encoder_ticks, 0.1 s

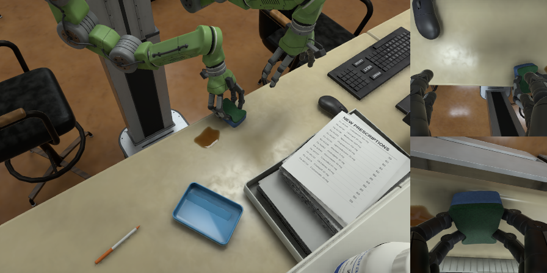R joints -39 -1 55 67 127 122 71, 522 102 27, 41 9 -91, -22 98 0, 48, tips 18 -35 146, 18 30 146, -18 28 146, -18 -29 146. L joints 7 27 89 1 71 -160 154, 579 264 175, 0 0 -100, 0 -100 0, 126, tips 18 74 147, 18 -74 147, -18 -74 147, -18 74 147. Torso joints 843. Camera 993 -305 845, -44 29 -85, 55 84 0
1600,2035,2679,2812,3489,3438,2853,48,18,-35,146,18,30,146,-18,28,146,-18,-29,146,2133,2358,3056,2064,2856,222,3795,126,18,74,147,18,-74,147,-18,-74,147,-18,74,147,843

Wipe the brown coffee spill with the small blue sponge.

1600,2038,2685,2809,3484,3447,2847,4,18,-17,141,18,2,137,-18,1,137,-18,-2,137,2133,2358,3056,2064,2856,222,3795,126,18,74,147,18,-74,147,-18,-74,147,-18,74,147,843
